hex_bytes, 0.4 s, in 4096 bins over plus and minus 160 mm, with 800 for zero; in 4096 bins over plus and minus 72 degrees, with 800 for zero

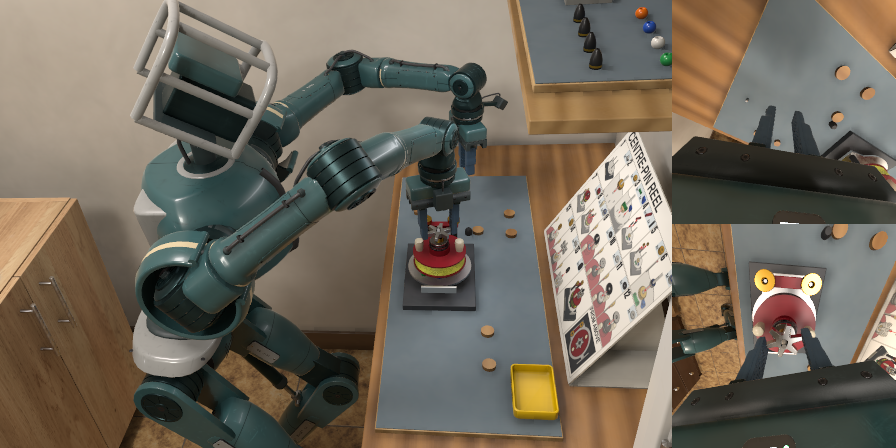R 108 838 1055, 0 100 0, 99 0 16, 47. L 201 872 1319, -1 100 -1, 21 -1 -98, 24. Base. Camera 976, -7 60 79, 99 11 0

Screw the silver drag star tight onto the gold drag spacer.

8057F88027FE80493B7B4800800800800800800C78800800800
